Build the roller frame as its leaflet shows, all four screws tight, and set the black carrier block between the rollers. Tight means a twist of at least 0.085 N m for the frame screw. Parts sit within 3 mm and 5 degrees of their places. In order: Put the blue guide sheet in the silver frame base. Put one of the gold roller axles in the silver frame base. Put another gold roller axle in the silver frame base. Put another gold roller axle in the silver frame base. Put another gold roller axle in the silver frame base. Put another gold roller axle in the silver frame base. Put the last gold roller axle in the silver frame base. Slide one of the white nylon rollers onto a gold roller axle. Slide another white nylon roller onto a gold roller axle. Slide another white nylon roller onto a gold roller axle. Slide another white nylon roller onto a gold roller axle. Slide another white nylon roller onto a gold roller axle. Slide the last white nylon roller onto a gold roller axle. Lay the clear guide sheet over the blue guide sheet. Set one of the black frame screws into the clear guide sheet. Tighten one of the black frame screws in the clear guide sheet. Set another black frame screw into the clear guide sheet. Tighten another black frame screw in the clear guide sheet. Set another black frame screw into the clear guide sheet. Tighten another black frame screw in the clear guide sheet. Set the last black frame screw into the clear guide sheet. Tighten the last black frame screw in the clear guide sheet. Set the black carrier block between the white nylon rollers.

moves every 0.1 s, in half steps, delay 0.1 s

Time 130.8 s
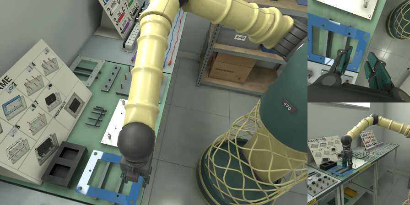C551 R495662301500600500598500478045e517564412

R502542494
R502534496
R501522498
R502510501
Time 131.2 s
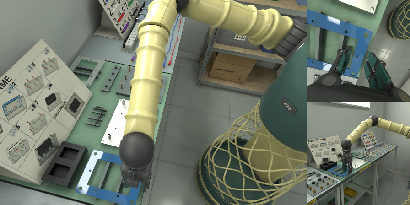C551 R495669300500600500598500478045e517567411

hold
hold
R501500498500500500475
hold
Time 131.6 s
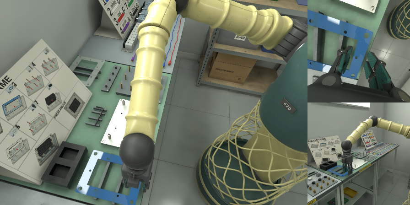C551 R495669301500600500598500478045e516567411

hold
hold
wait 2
R500484500500500500490
R500468500
